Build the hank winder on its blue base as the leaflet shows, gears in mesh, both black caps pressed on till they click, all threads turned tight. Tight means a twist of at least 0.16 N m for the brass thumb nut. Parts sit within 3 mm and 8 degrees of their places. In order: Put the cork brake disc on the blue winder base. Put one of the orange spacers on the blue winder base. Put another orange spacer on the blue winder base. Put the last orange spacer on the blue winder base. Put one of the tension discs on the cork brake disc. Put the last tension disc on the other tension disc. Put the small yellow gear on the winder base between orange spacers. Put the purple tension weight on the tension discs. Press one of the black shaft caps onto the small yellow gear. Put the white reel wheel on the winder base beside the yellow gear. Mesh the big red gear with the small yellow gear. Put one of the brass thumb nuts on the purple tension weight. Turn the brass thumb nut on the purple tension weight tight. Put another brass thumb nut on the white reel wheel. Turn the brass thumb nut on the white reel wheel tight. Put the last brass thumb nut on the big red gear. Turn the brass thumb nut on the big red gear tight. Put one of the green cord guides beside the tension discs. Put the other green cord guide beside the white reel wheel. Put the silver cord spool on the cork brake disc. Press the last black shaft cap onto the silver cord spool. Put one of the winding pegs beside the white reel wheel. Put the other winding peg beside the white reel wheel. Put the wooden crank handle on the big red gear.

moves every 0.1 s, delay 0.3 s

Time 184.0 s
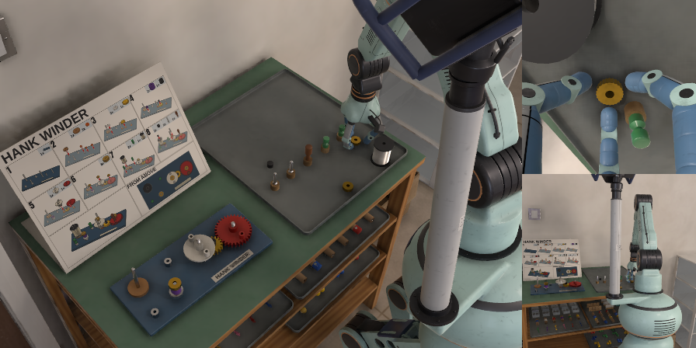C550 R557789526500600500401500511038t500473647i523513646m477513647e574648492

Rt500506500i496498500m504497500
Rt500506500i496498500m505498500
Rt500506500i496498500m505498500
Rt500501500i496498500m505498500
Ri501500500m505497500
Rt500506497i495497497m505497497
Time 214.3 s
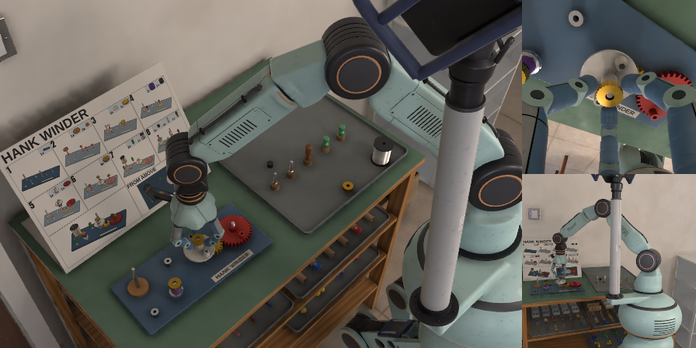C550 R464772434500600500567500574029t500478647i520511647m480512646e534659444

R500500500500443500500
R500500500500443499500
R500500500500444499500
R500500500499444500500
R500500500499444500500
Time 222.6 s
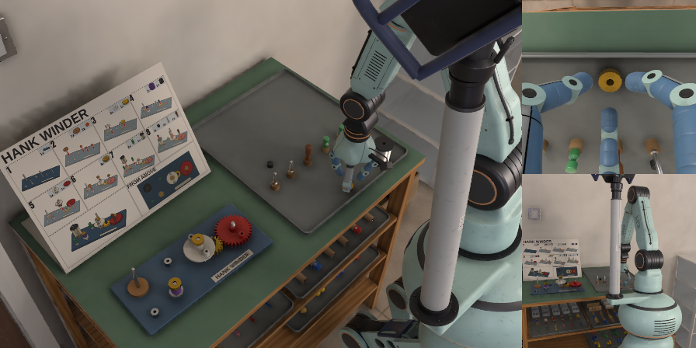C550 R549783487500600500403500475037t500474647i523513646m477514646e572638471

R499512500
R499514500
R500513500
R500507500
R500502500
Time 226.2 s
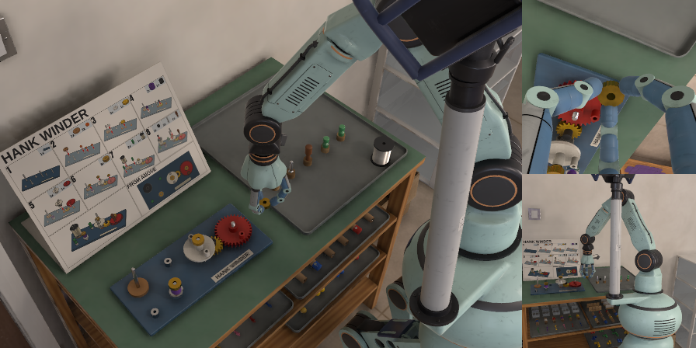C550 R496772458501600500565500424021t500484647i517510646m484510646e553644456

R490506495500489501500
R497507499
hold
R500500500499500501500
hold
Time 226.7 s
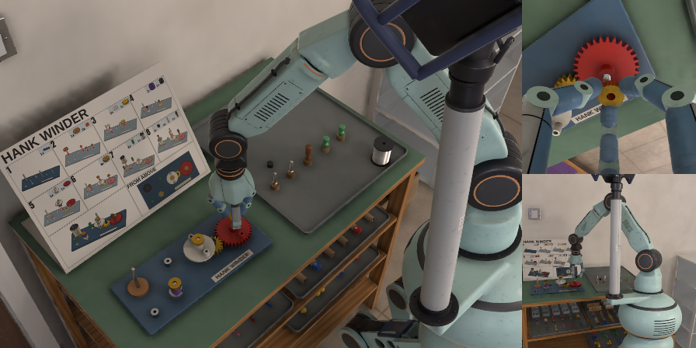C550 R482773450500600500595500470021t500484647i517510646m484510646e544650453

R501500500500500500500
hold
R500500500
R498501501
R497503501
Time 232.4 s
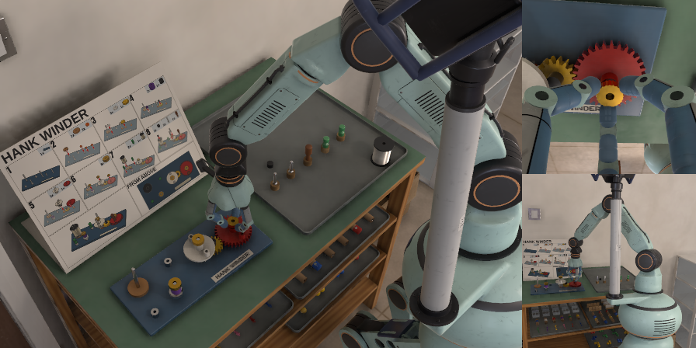C550 R481778451499600500595501530023t500482647i517510646m482509646e542652453

R500500500499441500500t500498499
R500500500499440500500
R500500500499440500500t500501500
R500500500500440500500
R500500500500441500500
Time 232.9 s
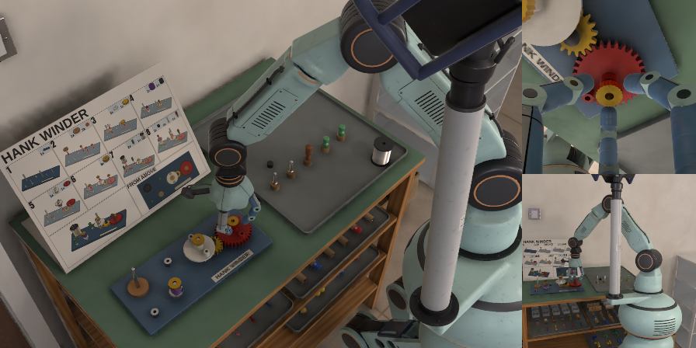C550 R481778451500600500535500594034t500475646i521512646m478512646e541652453

R500499500499441500500
R500499500499440500500
R500500501500440500500
R500500500500440500500
R500500500500440500500
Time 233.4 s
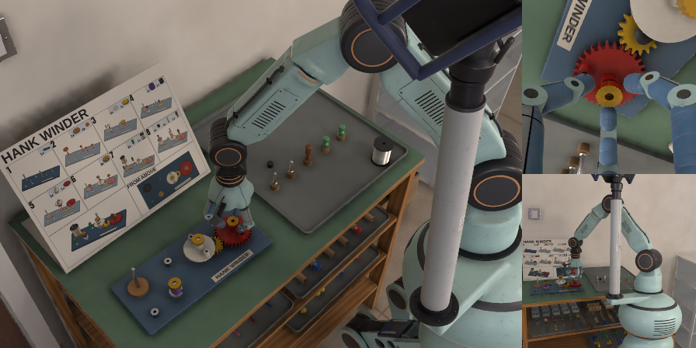C550 R481778450500600500424500565033t500476646i521513646m478512646e542652453

R499500500500441500500
R500500500500440499500
R500500500500441499500
R500500500499440500500
R500500500499440500500
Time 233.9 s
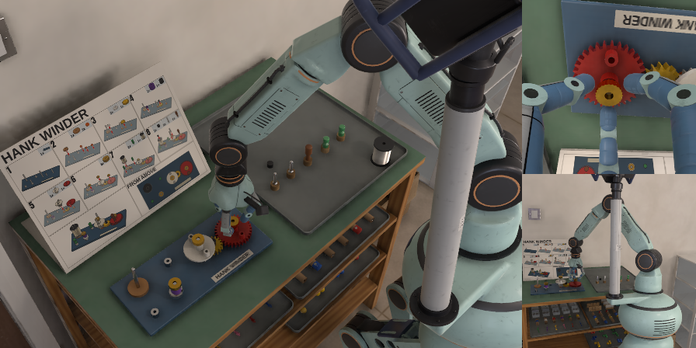C550 R481778451500600500409500459033t500476646i521513646m478512646e542652453

R500500500500440500500
R500500500500440500500
R500500500500439500500
R500500500500440500500
R500499500499440500500
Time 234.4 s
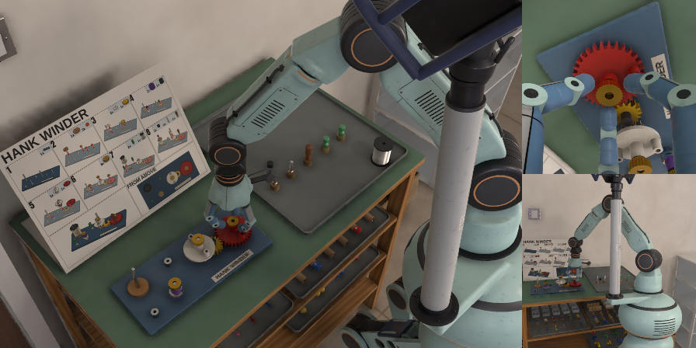C550 R481778451500600500495500400033t500476646i521513646m478512646e541652453

R500499500499440500500
R500500500500444500500
R500500500500465500500
R500500500500488500500
hold
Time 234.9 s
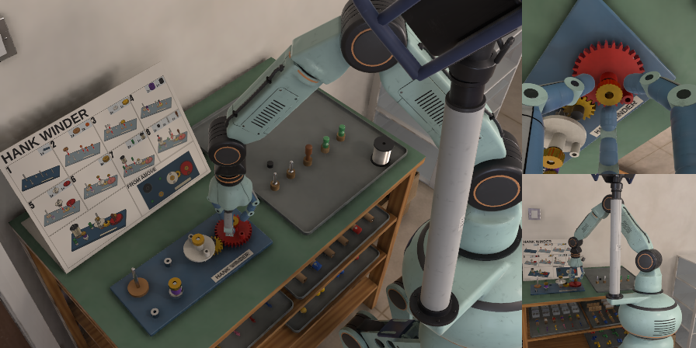C550 R481778451500600500582500443033t500476646i521513646m478512646e542652453

hold
R500500500500502500500t500504500i496498500m504499500
R500500500500504500500
R500500500500505500500t500504500i496498500
R500500500500510500500t500504500i496497500m503498500
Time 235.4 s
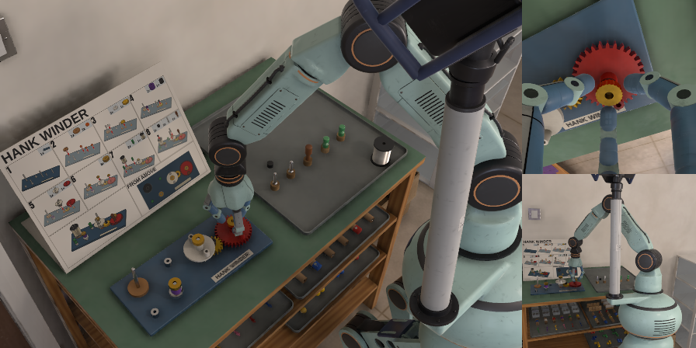C550 R481778451500600500598500482033t500476646i521513646m478512646e542652453

R500500500500528500500t500504500i496497500m503498500
R500500500500548500500t500499500i501500500m503498500
R500500500500558500500t500502499i496499498m502498499
R500501500501559500500t500507497i490496495m507495496
R500500500501559500500t500512495i485493493m511492494
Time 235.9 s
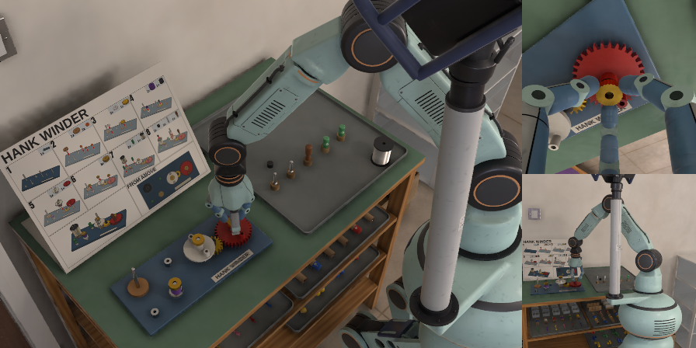C550 R481778451500600500592500460024t500481647i517509647m483511646e542652453

R500500500500558500500i485493493m512492493
R500500500500560500500
R499500500501559500500
R499500500501560500500m511492494
R500500500500559500500
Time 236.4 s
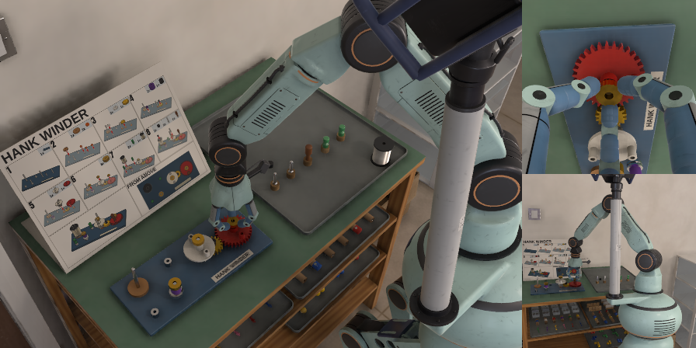C550 R481778451500600500507500400021t500482646i516509646m484510646e542652453

R500500500500559500500
R500500500500559500500
R500500500501560500500
R500500500501560500500
R500500500500558501500
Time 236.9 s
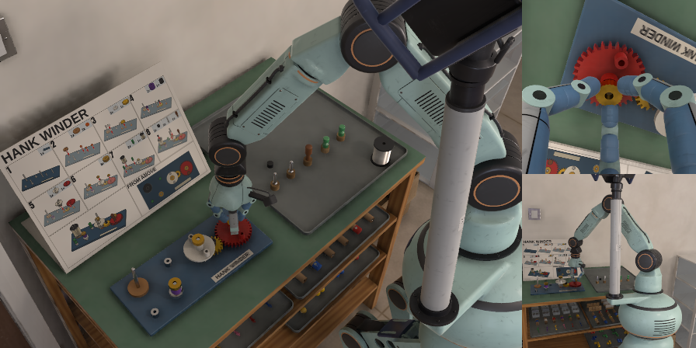C550 R481778451500600500420500440021t500482646i516508646m484510646e541652453

R500500500500559501500
R500500500501560500500i486495493m510491494
R500500500501560500500
R500500500500559500500
R500500500500559500500
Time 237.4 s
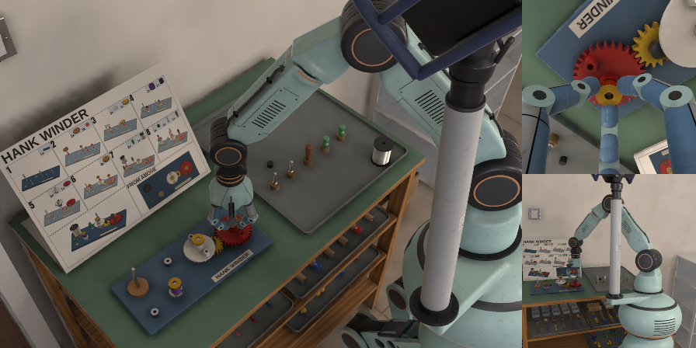C550 R481778451500600500410500544021t500482646i516508646m484510646e542652453

R500500500500559500500
R500500500501559500500
R500500500501559500500
R500500500500559500500
R501499500500560500500i488493494m512492494
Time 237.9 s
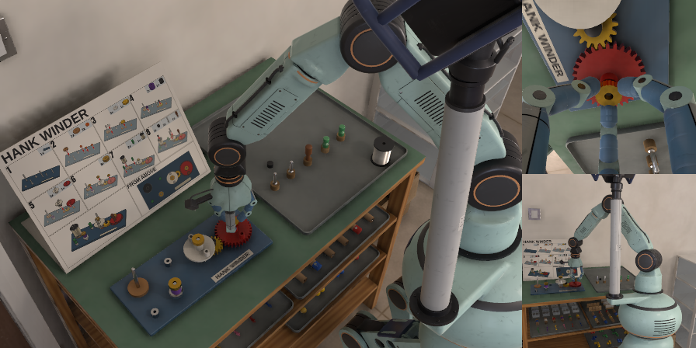C550 R481778451500600500511500599021t500482646i515509646m483509646e541652453

R500499500501555500500
R500500499501535500500
hold
hold
R500500500500500500500
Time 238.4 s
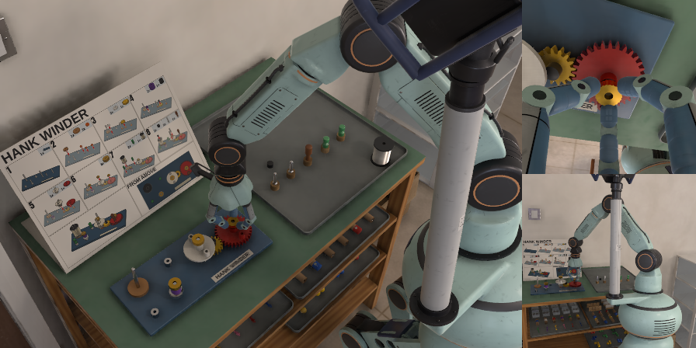C550 R481778451500600500593500538021t500482646i516509646m483510646e541652453

Rt500508497i490496496m508493496
R500499500500498500500t500503499i496498499m503498499
R500500500500493500500t500499500i501500500m499501500
R500500500500473500500t500497500i503501500m497502500
R500500500499452500500t500496500i503502500m497502500
R500500500499443500500
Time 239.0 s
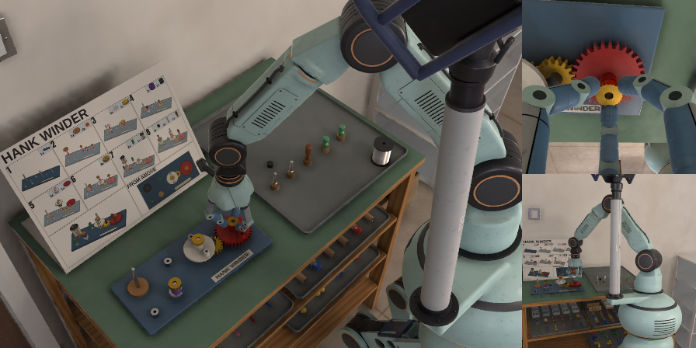C550 R481778451500600500596500529022t500481647i517509647m483510646e541652453

R500500500500441500500t500498500i502501500m499500500
R500500500500440500500t500498500i502501500m499500500
R500500500500440500500
R500500500499441500500i501501500
R500500500499440500500
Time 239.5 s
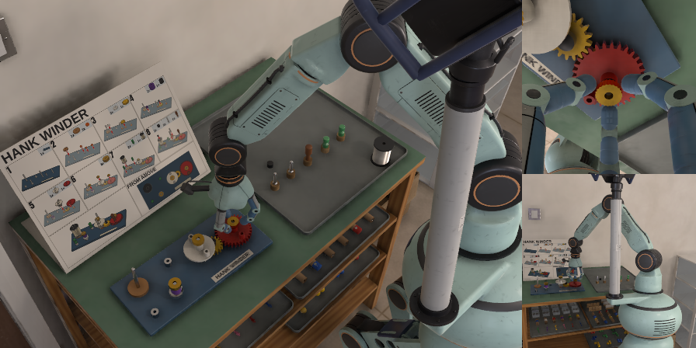C550 R481778451500600500534500594030t500477647i520511647m480512646e542652453

R500500500500440500500m499500500
R500500500500440500500
R500500500500441499500
R500500500500440499500
R500500500499440500500
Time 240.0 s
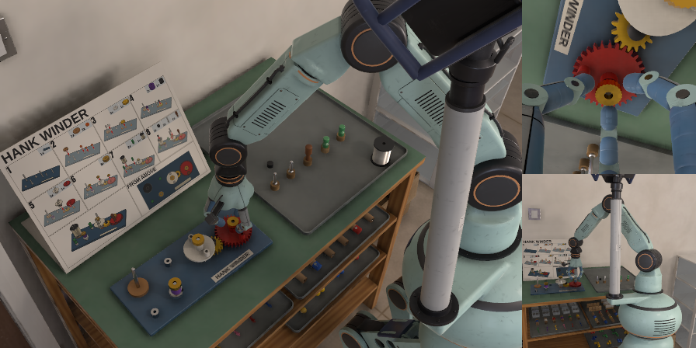C550 R481778451500600500439500579032t500476647i521512647m479512646e542652453

R500500500499440500500
R500500500500441500500
R500500500500440500500
R500500500500441500500
R500500500500441500500
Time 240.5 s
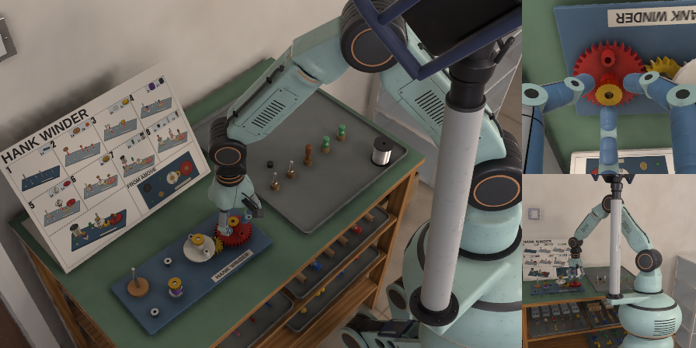C550 R481778451500600500402500481033t500476647i521512647m479512646e542652453

R500500500500441500500
R500500500499439499500
R500500500499440499500
R500500500500440500500
R500500500500440501500
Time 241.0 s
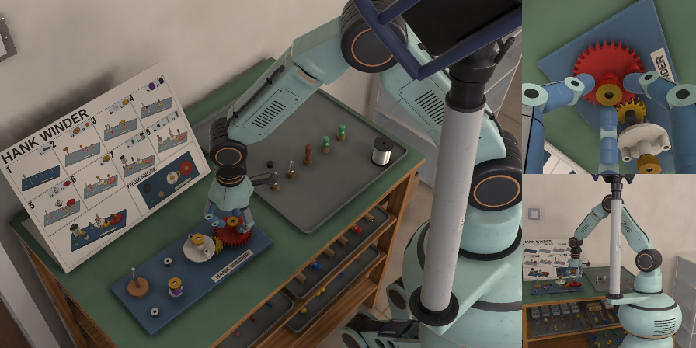C550 R481778451500600500485500401033t500476647i521512647m479512646e542652453

R500500500500440500500
R500500500500441500500
R500500500499445500500
R500500500499465500500
R500500500500487500500
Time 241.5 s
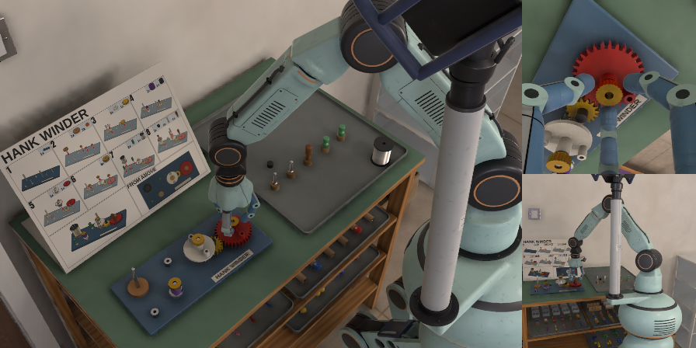C550 R481778451500600500582500443033t500476647i521512647m479512646e541652453

hold
hold
R500500500500502500500t500505500i495497500m504498500
R500500500500504500500
R500500500500505500500t500505500m504498500
